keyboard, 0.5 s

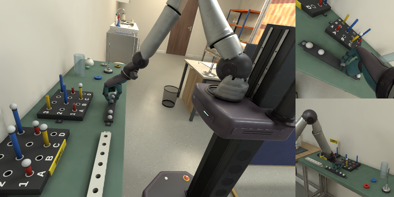R -114 399 683, 0 100 0, -99 0 -11, 8, tips 15 34 124, 24 57 126, 6 57 125, -10 41 61, -21 40 55. Base. Camera 1283, 7 47 88, 99 -15 0

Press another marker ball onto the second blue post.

> a53 r54 s19 x8 index -1 -1 -1 ring 0 1 -3 little -1 0 -3
